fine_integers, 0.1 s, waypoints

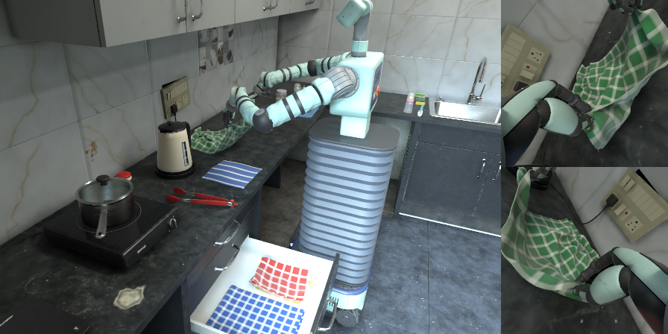R 561 -104 974, 1 1 -100, 88 48 1, 0, tips 13 36 103, 17 47 105, 3 45 104. L 558 122 972, 1 0 -100, -87 49 -1, 0, tips 13 -42 101, 19 -45 105, 4 -41 102. Base. Camera -236 1621 1597, 37 -82 -45, -91 -42 2
56130,-10382,97422,15954,26981,198,0,1295,3579,10299,1675,4721,10503,326,4517,10381,55829,12212,97234,-15845,27017,-126,0,1285,-4228,10131,1874,-4455,10496,437,-4055,10218,0,0,0

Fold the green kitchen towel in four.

52499,-12060,103422,15728,27173,176,0,1643,6058,8967,1656,2803,9581,390,3746,9990,52687,11862,103234,-15643,27218,-142,0,1651,-6172,8988,1595,-2626,9563,440,-3714,10043,38,18,0
